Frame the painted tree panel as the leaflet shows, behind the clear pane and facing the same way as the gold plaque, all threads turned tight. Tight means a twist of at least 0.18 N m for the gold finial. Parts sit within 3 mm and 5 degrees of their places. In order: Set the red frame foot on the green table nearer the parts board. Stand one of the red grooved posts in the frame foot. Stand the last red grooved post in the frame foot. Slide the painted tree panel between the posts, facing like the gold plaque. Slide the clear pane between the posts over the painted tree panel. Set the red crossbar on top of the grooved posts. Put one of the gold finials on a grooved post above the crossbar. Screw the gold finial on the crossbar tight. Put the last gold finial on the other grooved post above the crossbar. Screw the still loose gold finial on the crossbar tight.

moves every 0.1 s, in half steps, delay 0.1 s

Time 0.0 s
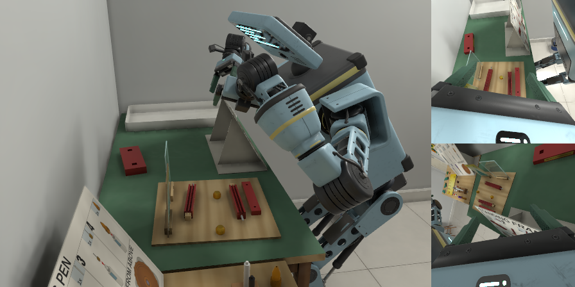C522 R506589610471568432441543568110e536601705 L516577503482560578596528500110e571600431

hold
R500496500 L500496500
R500486500e499490497 L502486501e499490502
R502474501e499478497 L502472501e499476502
R502462501499500502500e497470497 L502462501499500502500e499468504
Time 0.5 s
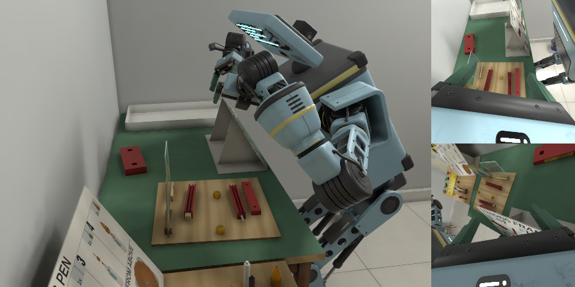C522 R506586610471568432441543568110e535600705 L517574504482560578596528500110e570599431

R502452501e490466491 L502454501e492464506
R500450500e492460491 L500450500e494458506
R500458500e501460496 L498456499e501458504
R500458500e503458499 L500458500e503458503
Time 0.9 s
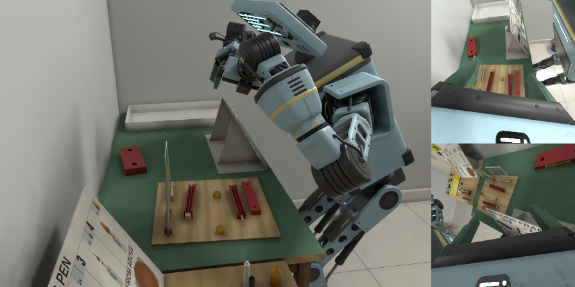C522 R506576610471567432440543568110e534593704 L517564504482560578596529500110e569591432

R500458500e503460499 L502460501e503460503
R502460501e503462497 L502460501499500502500e503460503
R503460499499500502500e506460500 L500460500e508458502
R501462498e508460501 L500462500e508460502
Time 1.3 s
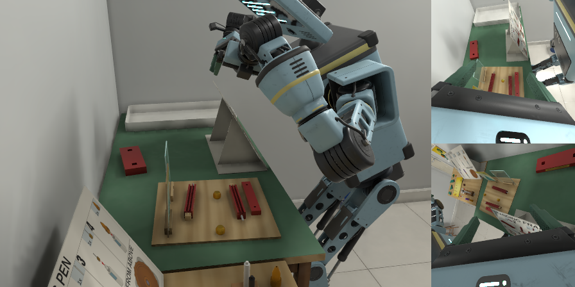C522 R506567610471567432440543568110e534584703 L517555504481560578596530500110e570582433

R500462500e509460499 L503462499e507460504
R500456500e509456499 L503456499e507454504
R502458501e511456499 L500456500e509454505
R502462501e513458500 L500460500e509456505
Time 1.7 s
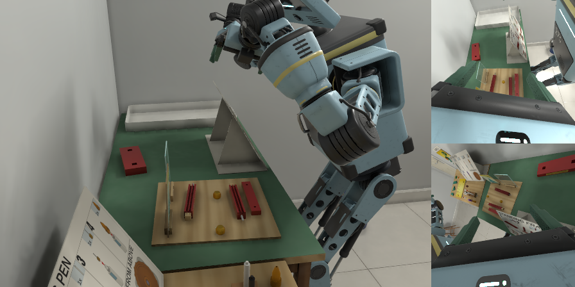C522 R507558610470567432440543568110e536575703 L517546504481560578595530500110e571572434

R499462502e513458500 L500462500e511458506
R499464502e513460498 L500466500e510462508
R498470499e516464497 L498470499e512464508
R496478499501500498500e520466498 L496478499501500498500e516464509
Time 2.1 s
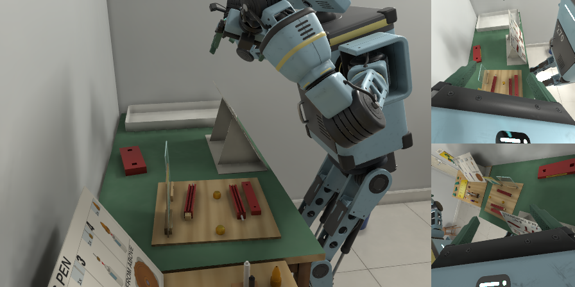C522 R507549610470567432440543568110e539566703 L517537504481560578596530500110e573563435

R496492499e519476500 L496492501e515476507
R496504499501500498500 L494504500501500498500e504494506
hold
L500498500
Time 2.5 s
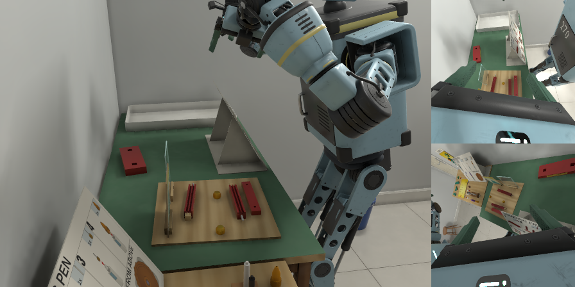C522 R506549610472568432441544568110e543561703 L516537503483560578596528500110e576558437

hold
hold
B500499499
B502497492
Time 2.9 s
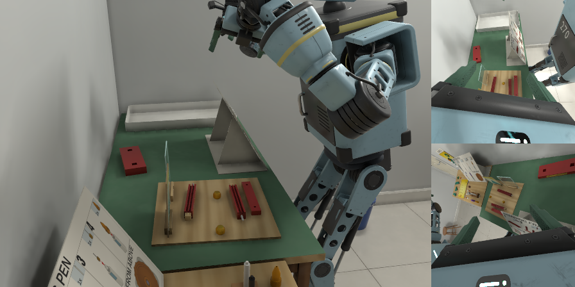C522 R506548610471568432441543568110e542561703 L516536504482560578596528500110e576558437

B504493482
B507488470
B509483459
B511479450
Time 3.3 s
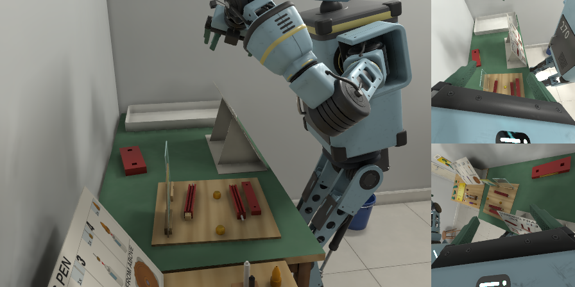C522 R506548620467568434445543572110e547561709 L509536513488560579596528494110e566558441

B513476442
B514473435
B515470428
B515468424
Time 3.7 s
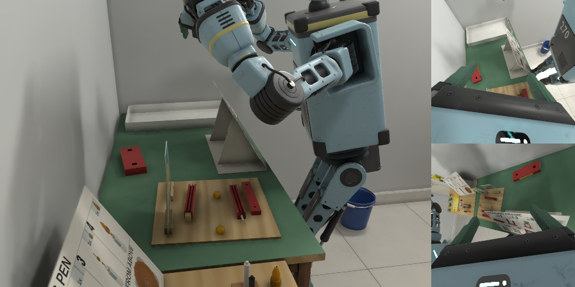C522 R509548648455568441459543581110e564561726 L492536542502560580593528476110e537558460

B516468423
B516468423
B515469424
B515470427
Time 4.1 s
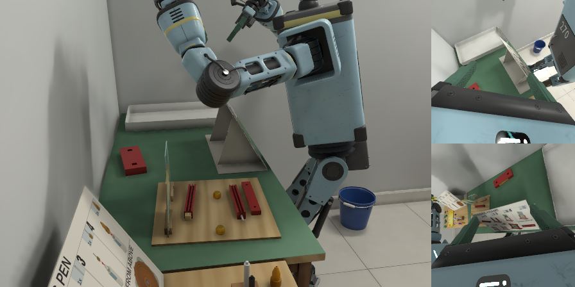C522 R520548683443567453480543588110e592561745 L479536584521560577585528455110e504558493

B514472433
B513475439
B511478447
B510482456
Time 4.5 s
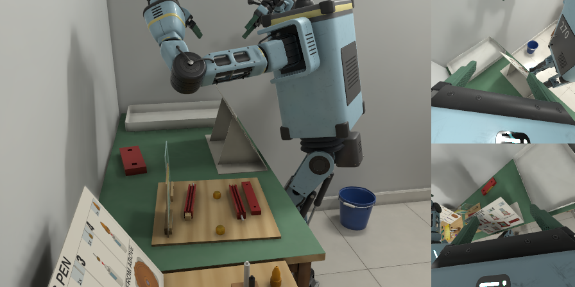C522 R536548710435567466497543590110e621561756 L476536621536560571574528439110e481558528

B508486466
B505491477
B502496488
hold
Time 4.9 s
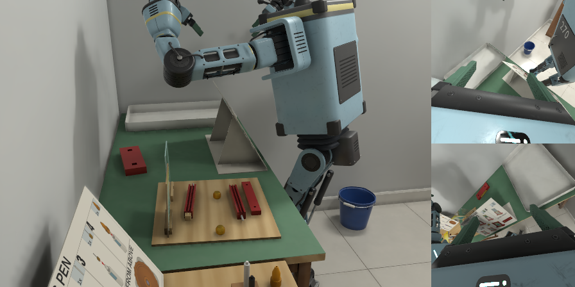C522 R545548721432567472506543590110e636561760 L478536638543560568568528432110e473558547

hold
hold
hold
hold
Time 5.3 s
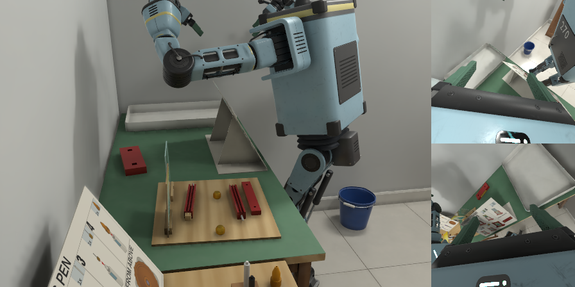C522 R545548720432568472506543590110e637561760 L478536637543560568568528432110e472558548

hold
hold
L496502484496492500500
L489508470488486499500
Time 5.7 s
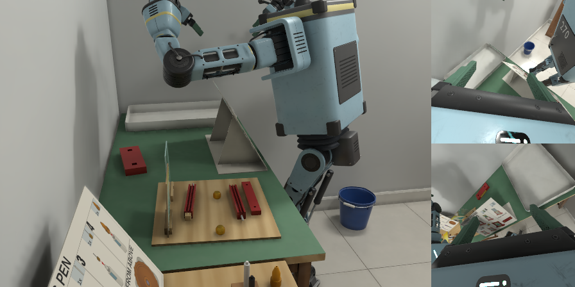C522 R545548720432567472506543590110e637561760 L478536637542560568568528433110e472558548

L477526460483480497500
L465548457479474497500
L453568456479472497500
L448578459479472497500
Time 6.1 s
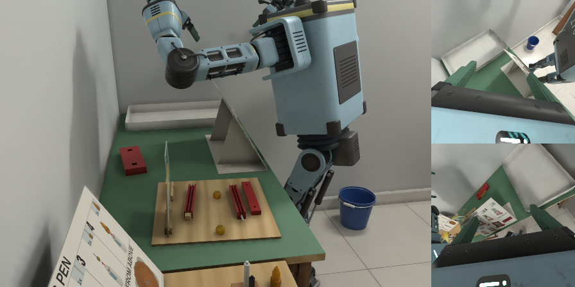C522 R546548720432567472506543590110e637561760 L472544628532568566580518442110e476557539

L445584463477472498500
L446588464478474500500
L445590467479474499500
L444588470481474498500
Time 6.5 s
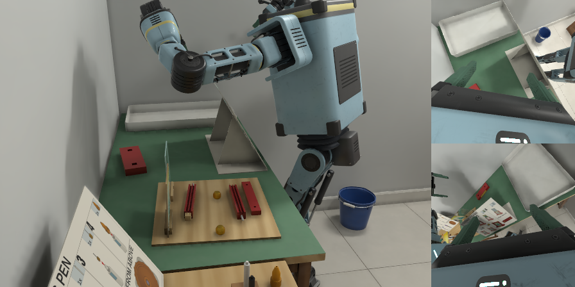C522 R545548720432567472506543590110e637561760 L460563620520578559590509458110e481558530

L444588470479474499500
L446590469479474499500
L447590471481476498500
L448590472481476498500
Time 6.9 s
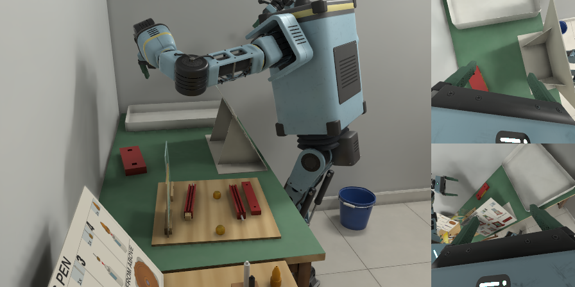C522 R545548720432567472506543590110e637561760 L448583613511586550597502475110e484559526

L448590472479476499500
L448592472479476499500
L449590474481476498500
L449592474481476498500
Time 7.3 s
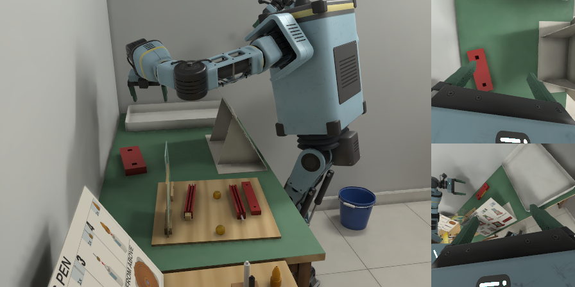C522 R545548720432567472506543590110e637561760 L436603607505592538600498493110e484563528

L450592476481476498500
L452592475479476499500e488526530
L454594476479474499500e488524533
L455592478480474501500
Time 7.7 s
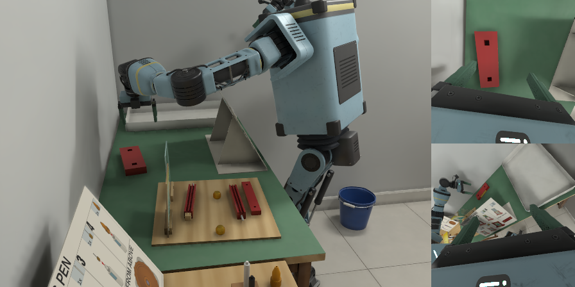C522 R545548720432567472506543590110e637561760 L425623602501597525599496512110e481570534

L461590480480474501500
L470584484481476498500
L482570491486484498500
L492548497491490500500
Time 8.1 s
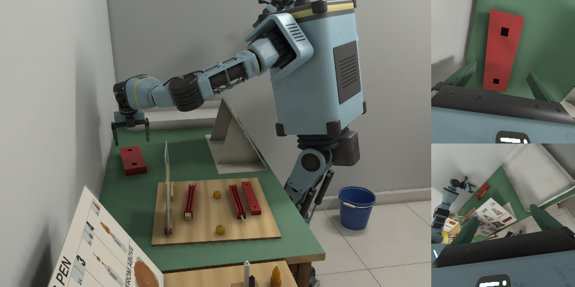C522 R545548720432568472506543590110e637561760 L418643598499599511595497530110e479577543

L497524499
hold
hold
L497520504501500502500
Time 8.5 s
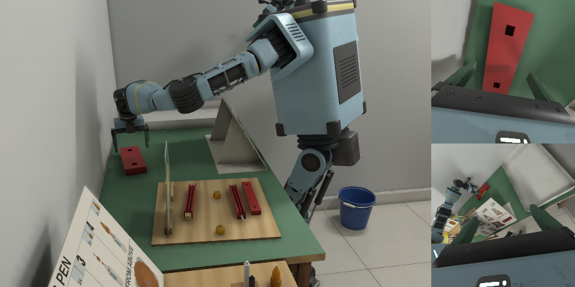C522 R546548720432567472506543590110e637561760 L417647598499600508594498533110e478579547

L493542508
L496552509501500502500
L496548506
L497542504
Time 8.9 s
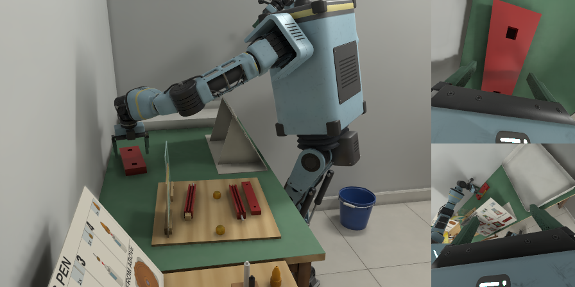C522 R545548720432567472506543590110e637561760 L416656599498600509594499533110e479583550

L498534501
L498520501
hold
hold
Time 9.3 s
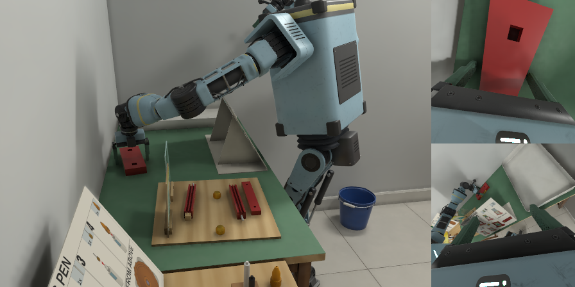C522 R545548720432567472506543590110e637561760 L416662599498600509594499533110e479586553

L500500500501500502460
L500500500500500500460
L500500500500500500460
L500500500500500500460
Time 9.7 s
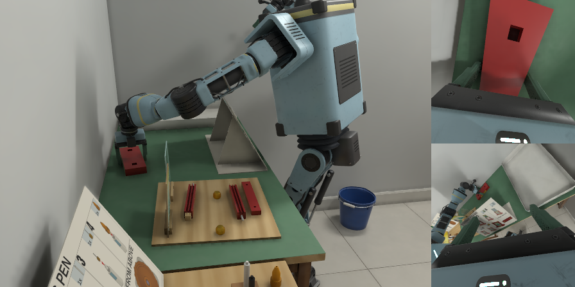C522 R545548720432567472506543590110e637561760 L416662599497600509594500533085e479586553

L500500500500500500460
L500500500500500500490
L500500500500500500490
L502500499500500500490
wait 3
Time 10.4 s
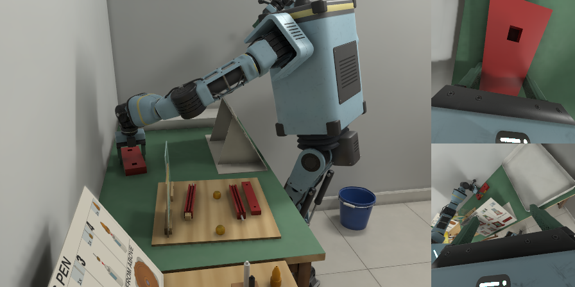C522 R545548720432567472506543590110e637561760 L416662599497600509594500533080e479586553

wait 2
L500480500
L500460500
L501440497500506500500e495468476
L508436489500514500500
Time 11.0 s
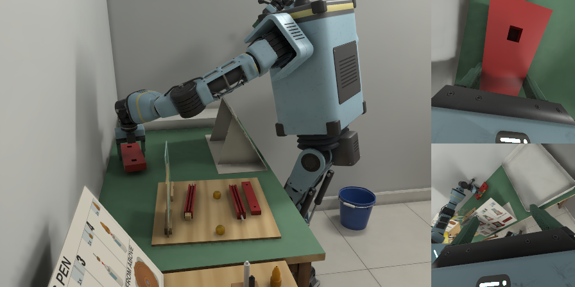C522 R545548720432567472506543590110e637561760 L416656599497600509595500533080e479584551

L520450477500524500500
L532474466500532500500
L538486456501534497500
L541486452501534497500
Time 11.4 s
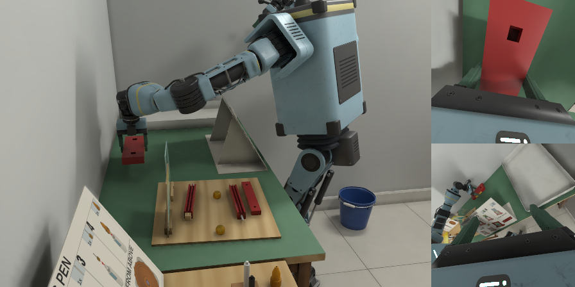C522 R545548720432567472506543590110e637561760 L421648594499600509599500513080e480578542

L543488452500534500500
L543490452500534500500
L543496452501534497500
L541500452501534497500
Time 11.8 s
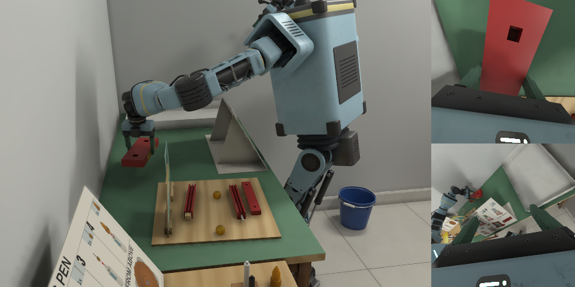C522 R545548720432567472506543590110e637561760 L430646583501600510599500487080e485572529

L540506455500534500500
L534512461500532500500
L524526472500526500500
L512538485500518500500
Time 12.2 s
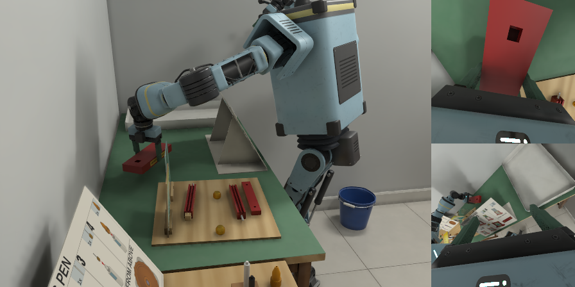C522 R546548720432567472506543590110e637561760 L438648574504600509593500463080e490566521

L504542494
L502536499500502500500
L500518500
L500504500
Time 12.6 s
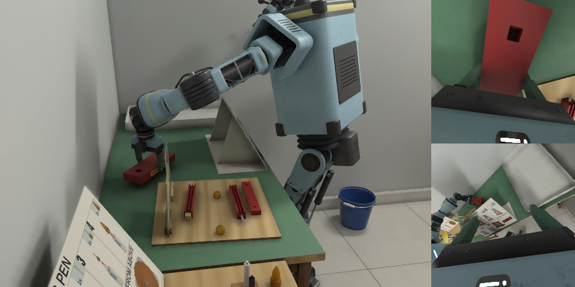C522 R545548720432568472506543590110e637561760 L439657573504600509590500457080e490569522

hold
hold
L500512500
L500524500497500499500
L502518499
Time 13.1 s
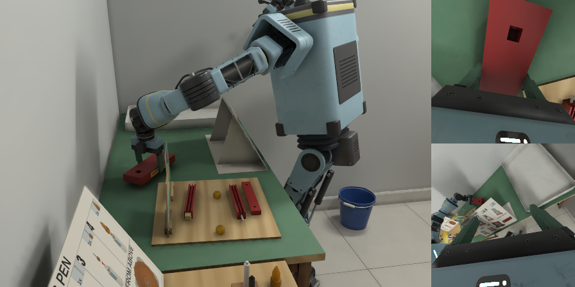C522 R545548720432567472506543590110e637561760 L439658573504600509591500458080e490570522

hold
hold
hold
hold
L498502501
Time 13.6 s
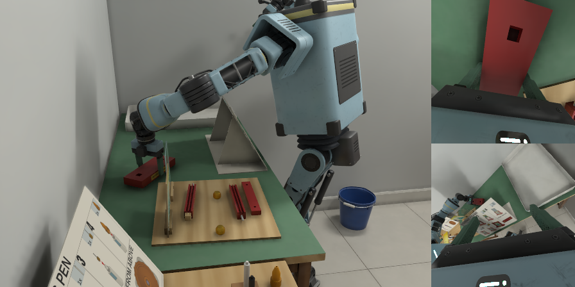C522 R545548720432567472506543590110e637561760 L439661572504600508591499458080e490572523

L499504503503500501500
L501504502
L500504500
L500504500
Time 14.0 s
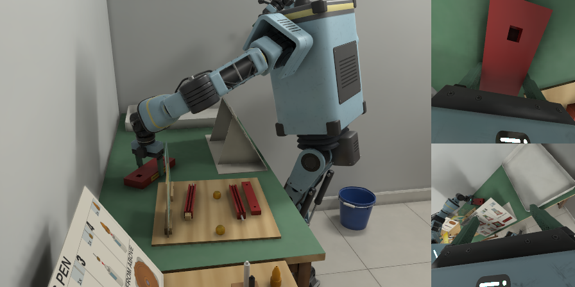C522 R545548720432567472506543590110e637561760 L439662573504600509591500458080e490572523

L501504502
L500504500
L500498500
hold
hold
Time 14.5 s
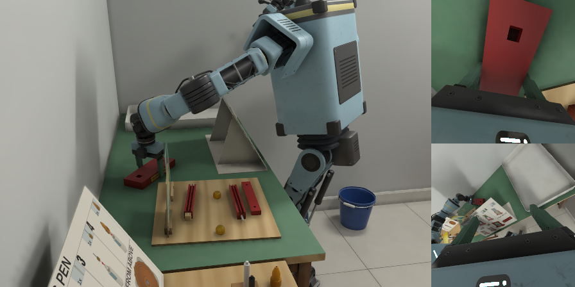C522 R546548720432567472506543590110e637561760 L439662573504600509591500458080e490573523

hold
hold
hold
L500500500500500500530
hold
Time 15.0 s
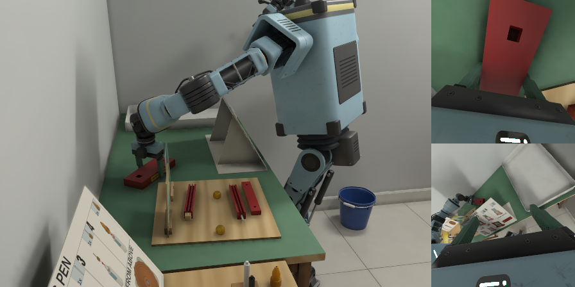C522 R545548720432567472506543590110e637561760 L439662573504600509591500458081e490573523

hold
hold
hold
hold
L500480500
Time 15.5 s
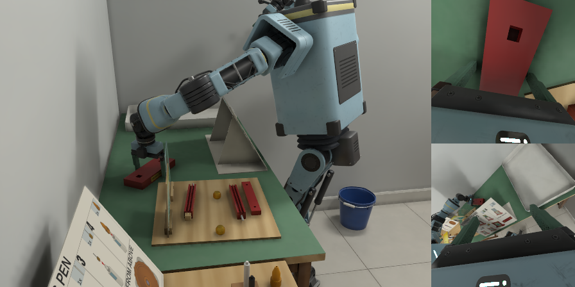C522 R545548720432567472506543590110e637561760 L439662573504600509591500458110e490573523

L500460500
L499448498
L503442501502498499500
L505426509504492500500
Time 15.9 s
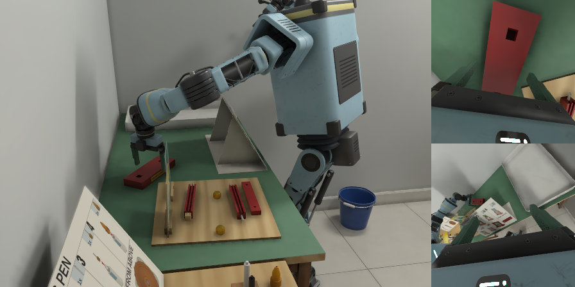C522 R545548720432567472506543590110e637561760 L439653573504600509591500458110e490569521

L506412517507488501500
L511404526509486500500
L516402532509484500500
L518404536511484499500
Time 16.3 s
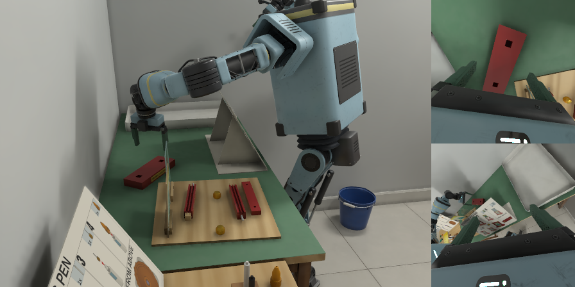C522 R545548720432567472506543590110e637561760 L441634577502599515594503466110e493559517

L519404537511484499500
L522404538511482499500
L522406543512480501500
L523412546513478500500
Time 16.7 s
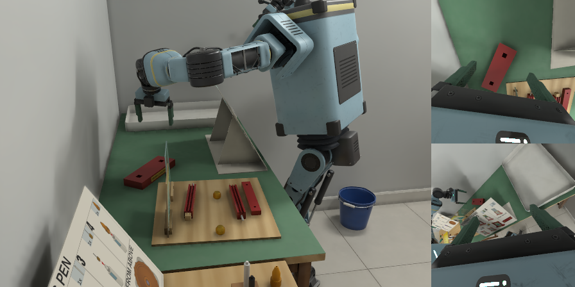C522 R545548720432567472506543590110e637561760 L446612585499597523598505480110e495552514

L523426546513478500500
L517464534511482499500
L508504521509486500500
L503514510
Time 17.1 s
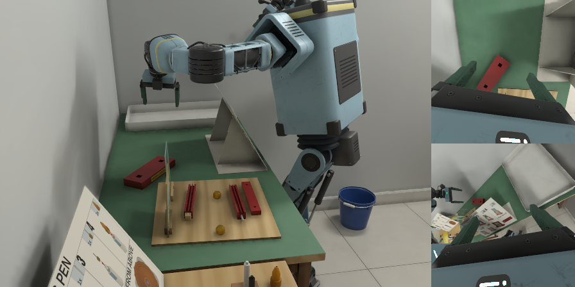C522 R546548720432567472506543590110e637561760 L450601593495595531600506495110e496549513

hold
hold
hold
B498502502
B491507506
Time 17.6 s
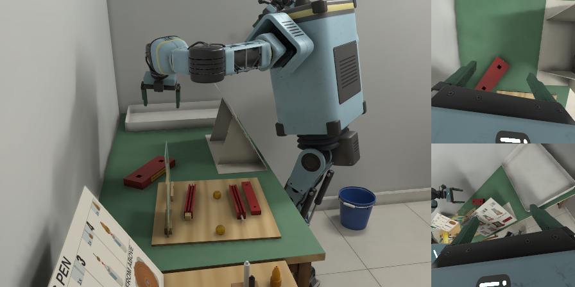C522 R545548720432567472506543590110e637561760 L450602594495595532600507497110e496549512

B481514512
B472521518
B465527523
L502500495 B460530526
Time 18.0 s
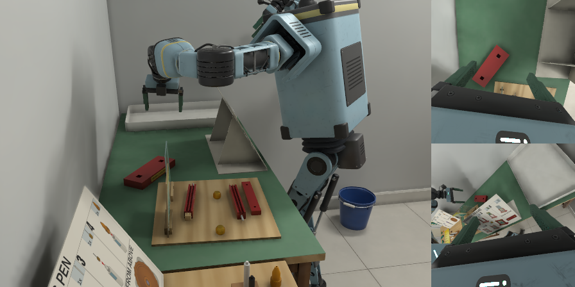C522 R545548707433567469502543590110e635561752 L455602577493595531600507501110e503549501

B458531527
B460530526
B464527524
B470522520
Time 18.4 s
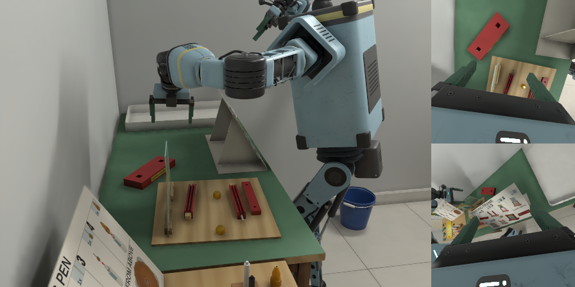C522 R545548681436567464495543590110e631561734 L466602545491595531599507509110e520549473

B478516515
B488509508
hold
hold
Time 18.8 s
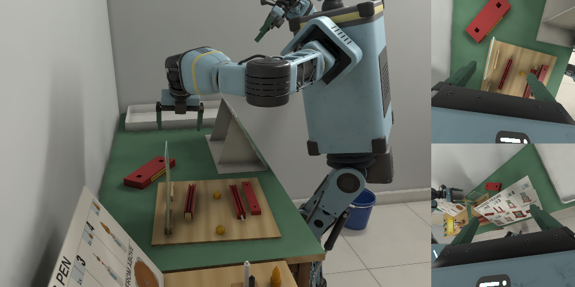C522 R547548669437568462491543590110e630561724 L473602530489594531599507513110e531548457

hold
hold
hold
hold
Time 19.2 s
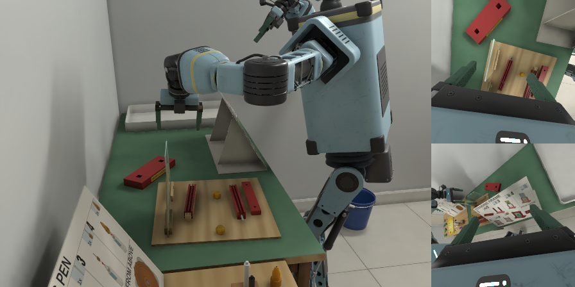C522 R546548671437567462492543590110e630561724 L472602531490595531599507513110e531549458

hold
hold
L509502495491500499500
L517508488482502497486
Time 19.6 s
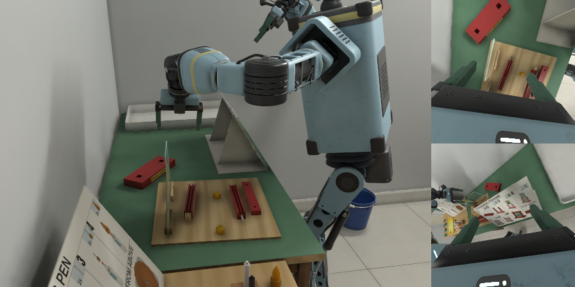C522 R546548671437567462492543590110e630561724 L472602531490595530599507513110e531549458

L518520492476502497500
L516534497470504497480
L511542501465504496500
L508546504463502495489
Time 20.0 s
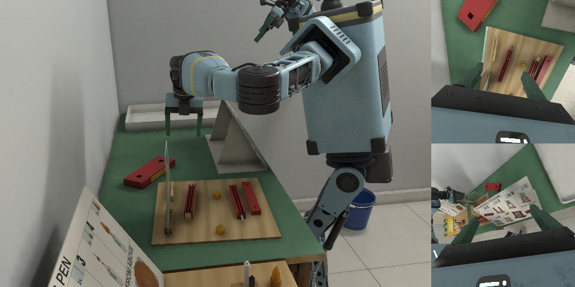C522 R546548670437567462492543590110e630561724 L476608529493599511599506509083e527554460

L508548506463502495500
L508550506465504496489
L507552508465504496500
L507554510463504497493
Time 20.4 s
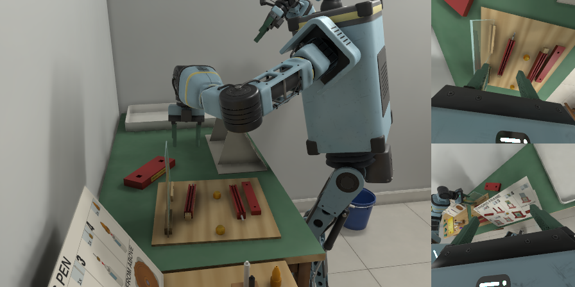C522 R546548670437568462492543590110e630561724 L478618530496599484600505506061e518567470

L508554512463502497500
L508556512465502494500e471544562
L507556510465504494500e469522560
L507556508465504496500e464502560
